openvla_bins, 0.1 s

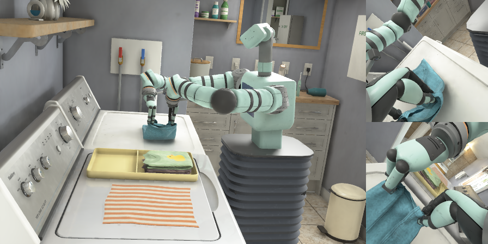R -138 -3 1701, -6 98 17, 15 18 -97, 0, tips 13 31 105, 18 42 106, 3 38 105. L -46 1 1715, -7 98 21, 15 22 -96, 0, tips 11 -31 106, 14 -43 105, 3 -43 105. Base. Camera 529, 8 -96 -26

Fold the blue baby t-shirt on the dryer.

127 122 133 125 128 128 0 128 128 128 128 128 128 128 128 128 127 122 133 126 128 128 0 128 128 128 128 128 128 128 128 128 128 128 128
